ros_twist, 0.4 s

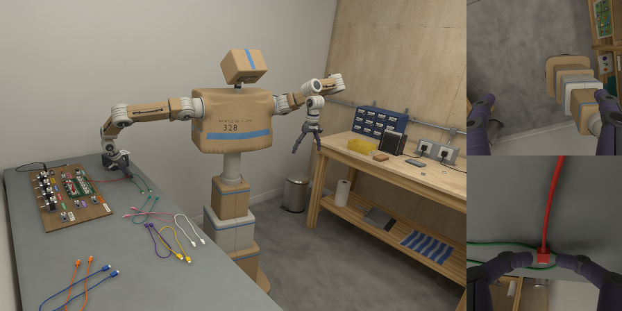R -192 -553 10, -15 39 -91, -93 -38 -1, 25, tips 0 -21 130, 0 21 130. L 313 262 294, 0 0 -100, 0 -100 0, 126, tips 0 75 146, 0 -74 147. Base. Camera 1447 -637 814, -85 37 -38, 38 92 6

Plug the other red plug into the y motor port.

right_twist: {linear: {x: 0.001, y: 0.002, z: -0.008}, angular: {x: 0.00, y: 0.00, z: 0.00}}
right_gripper: {position: 0.025}
right_thumb: {thumb_x: 0.000, thumb_y: 0.000, thumb_z: 0.000}
right_index: {index_x: 0.000, index_y: 0.000, index_z: 0.000}
left_twist: {linear: {x: 0.001, y: 0.001, z: 0.000}, angular: {x: 0.00, y: 0.00, z: 0.00}}
left_gripper: {position: 0.126}
left_thumb: {thumb_x: 0.000, thumb_y: 0.000, thumb_z: 0.000}
left_index: {index_x: 0.000, index_y: 0.000, index_z: 0.000}
cmd_vel: {linear: {x: 0.000, y: 0.000}, angular: {z: 0.000}}
